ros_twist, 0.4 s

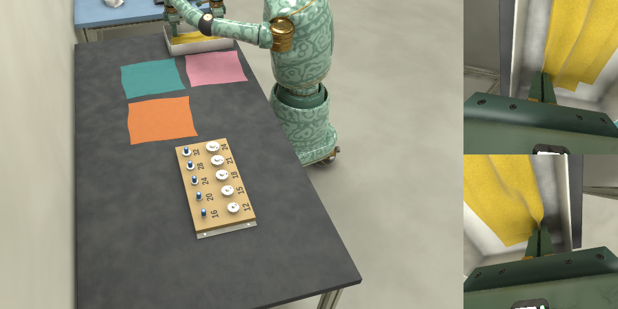R 455 -101 29, 0 0 -100, 34 -94 0, 3. L 656 -29 30, -1 0 -100, -34 94 0, 2. Base. Camera 229 1783 1078, 5 -69 -72, -100 -8 0

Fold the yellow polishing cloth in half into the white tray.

right_twist: {linear: {x: 0.000, y: -0.002, z: 0.000}, angular: {x: 0.00, y: 0.00, z: 0.00}}
right_gripper: {position: 0.000}
left_twist: {linear: {x: 0.000, y: -0.002, z: 0.000}, angular: {x: 0.00, y: 0.00, z: 0.00}}
left_gripper: {position: 0.000}
cmd_vel: {linear: {x: 0.000, y: 0.000}, angular: {z: 0.000}}
